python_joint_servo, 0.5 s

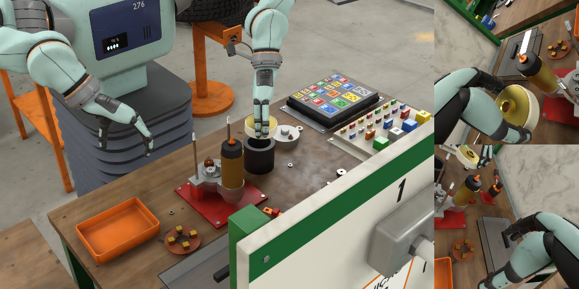R joints 122 89 -113 123 113 -44 25, 447 -217 252, 0 0 -100, 76 65 0, 74, tips 12 -4 105, 18 82 106, 3 82 105. L joints 119 59 -116 115 84 -33 60, 479 85 188, 0 0 -100, -76 64 0, 64, tips 12 -3 105, 18 -80 107, 3 -79 105. Torso joints 279. Base. Camera 1133 -520 795, -64 48 -60, 62 79 -3
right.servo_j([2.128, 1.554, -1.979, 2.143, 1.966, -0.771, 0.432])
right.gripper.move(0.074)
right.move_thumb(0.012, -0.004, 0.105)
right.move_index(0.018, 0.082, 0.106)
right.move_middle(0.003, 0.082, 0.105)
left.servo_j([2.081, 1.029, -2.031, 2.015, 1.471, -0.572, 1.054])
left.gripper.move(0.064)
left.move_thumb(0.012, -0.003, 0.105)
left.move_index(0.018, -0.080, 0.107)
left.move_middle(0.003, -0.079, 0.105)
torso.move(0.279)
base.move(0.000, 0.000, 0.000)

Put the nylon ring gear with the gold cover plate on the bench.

right.servo_j([2.143, 1.554, -1.994, 2.144, 1.970, -0.769, 0.429])
right.gripper.move(0.075)
right.move_index(0.018, 0.082, 0.105)
right.move_middle(0.003, 0.083, 0.105)
left.servo_j([1.779, 1.004, -2.025, 1.860, 1.152, -0.442, 1.058])
left.gripper.move(0.049)
left.move_thumb(0.012, -0.023, 0.104)
left.move_index(0.017, -0.073, 0.108)
left.move_middle(0.003, -0.068, 0.104)
